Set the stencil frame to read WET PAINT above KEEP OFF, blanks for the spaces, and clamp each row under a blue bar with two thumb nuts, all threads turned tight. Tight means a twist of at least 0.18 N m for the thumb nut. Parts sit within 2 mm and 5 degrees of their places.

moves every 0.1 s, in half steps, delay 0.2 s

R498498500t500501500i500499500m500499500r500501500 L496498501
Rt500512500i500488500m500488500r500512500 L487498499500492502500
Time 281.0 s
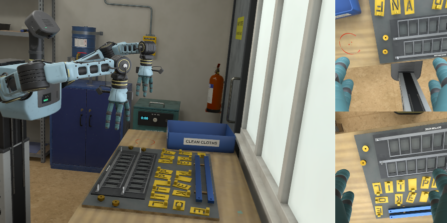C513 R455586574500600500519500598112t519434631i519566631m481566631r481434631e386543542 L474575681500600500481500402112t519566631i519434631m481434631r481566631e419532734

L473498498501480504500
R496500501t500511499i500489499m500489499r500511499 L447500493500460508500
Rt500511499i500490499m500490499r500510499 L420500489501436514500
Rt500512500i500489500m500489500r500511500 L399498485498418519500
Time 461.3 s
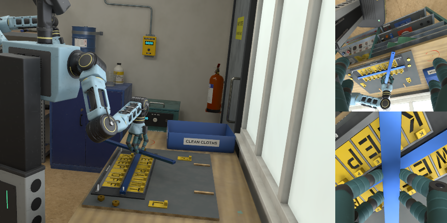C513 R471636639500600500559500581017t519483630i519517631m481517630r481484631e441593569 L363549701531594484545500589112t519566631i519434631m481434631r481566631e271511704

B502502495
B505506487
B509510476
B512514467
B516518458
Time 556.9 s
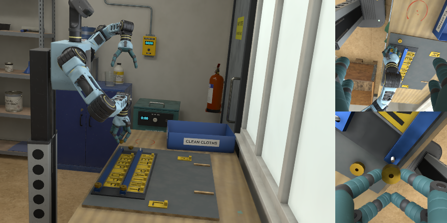C513 R445640683496600507416501445019t519482630i519518631m481506626r481494627e434581604 L440549738503594466600500509112t519566631i519434631m481434631r481566631e394511817

R501502494
R501508487500500502500
R503512485
R503512485498500502500
R502508489
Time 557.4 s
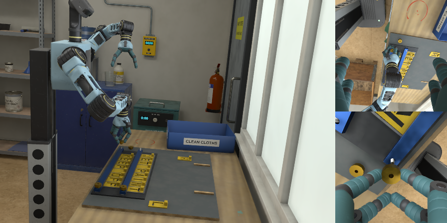C513 R445641683495600508416500445019t519482630i519518631m481506626r481494627e434581604 L440549738503594466600500509112t519566631i519434631m481434631r481566631e394511817

hold
hold
R498500498
hold
hold
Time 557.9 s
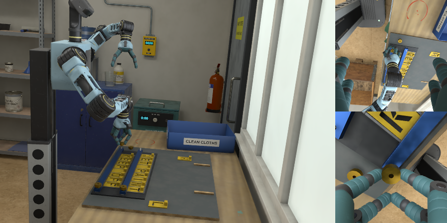C513 R446643681494600507416499445019t519482630i519518631m481506626r481494627e433580603 L440549738503594466600500509112t519566631i519434631m481434631r481566631e394511817

R498500498
R500504498
R500506498
R500508498
R498510498
R498512498
R498512498
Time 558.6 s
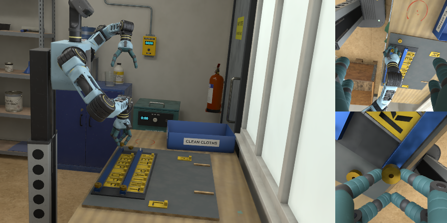C513 R446643681494600507416499445019t519482630i519518631m481506626r481494627e433581603 L440549738503594466600500509112t519566631i519434631m481434631r481566631e394511817

R498512498
R498510500
hold
hold
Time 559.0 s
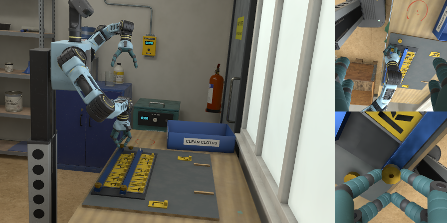C513 R446645681494600507416499445019t519482630i519518631m481506626r481494627e433581603 L440549738503594466600500509112t519566631i519434631m481434631r481566631e394511817

R500500498i501480491
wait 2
R502500500500514500500
R502500502500530500500
R507500503500558500500i501479491m500494497r500506497
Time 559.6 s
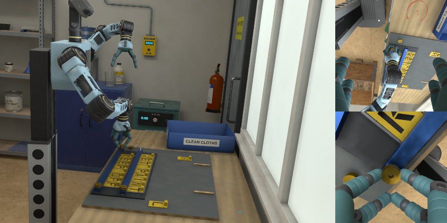C513 R446646681494600507416499445019t519482630i519518631m481506626r481494627e433581603 L440549738503594466600500509112t519566631i519434631m481434631r481566631e394511817

R511500502500582500500
R515500503500612500500
R518500500500632500500
R522500495500646498500
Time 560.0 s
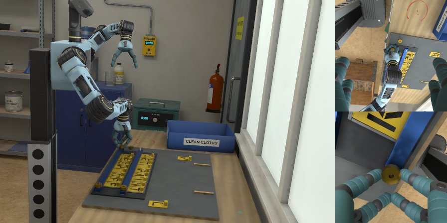C513 R447646681496600508405499469019t519482630i519518631m481506626r481494627e431583603 L440549738503594466600500509112t519566631i519434631m481434631r481566631e394511817

R521500491502652498500
R520500488502656498500
R517500482500656498500
R512500481500656500500
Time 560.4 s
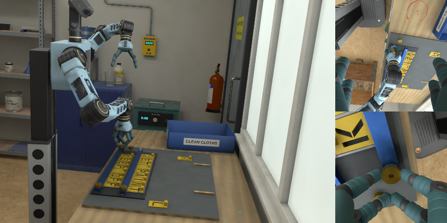C513 R450646681503600508410499543019t519482630i519518631m481506626r481494627e426587604 L440549738503594466600500509112t519566631i519434631m481434631r481566631e394511817

R508500478500656500500
R503500477500656500500
R497500476500656498500
R493500477500656498500t499512496i501479491
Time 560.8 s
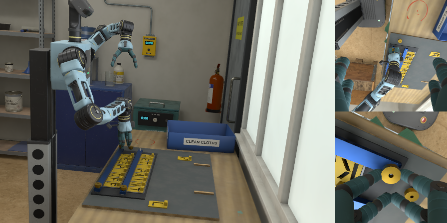C513 R453646678508600503475499597019t519482630i519518631m481506626r481494627e419593606 L440548737503594466600500509112t519566631i519434631m481434631r481566631e394511817

R490500480500656498500i501479491m500493497
R484500483500656498500i501479491r500507497
R481500486500656498500i501479491
R479500490500656500500i501480491
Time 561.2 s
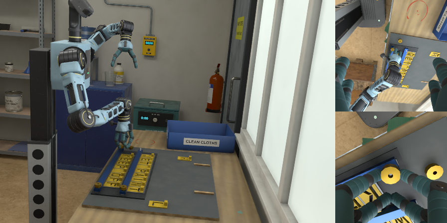C513 R452646674507600496558499581019t518482631i519517631m481506626r481494627e410599610 L440548738503594466600500509112t519566631i519434631m481434631r481566631e394511817

R476500495500656500500
R477500499500656500500i501481492m500494497r500506497
R476500503498656500500
R477500509498656500500
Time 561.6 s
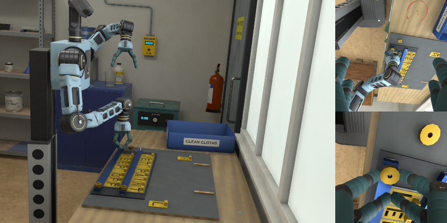C513 R449646672502600492600499508019t518481631i519516630m481506627r481494627e399604619 L440549738503594466600500509112t519566631i519434631m481434631r481566631e395511817

R481500514498656498500
R483500518498656498500
R488500521500656498500e442494600
R492500522500656500500e452488590
